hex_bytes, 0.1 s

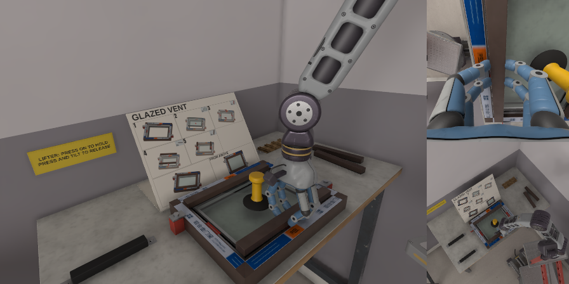R 159 371 448, -2 100 -1, -60 -1 80, 19, tips 19 -17 145, 18 18 146, -18 18 145, -18 -18 146. Base. Camera 429, -2 37 93, 100 6 0

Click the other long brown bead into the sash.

80B7EB80980A7F4801F72800800800800800800800800800800800800800800800
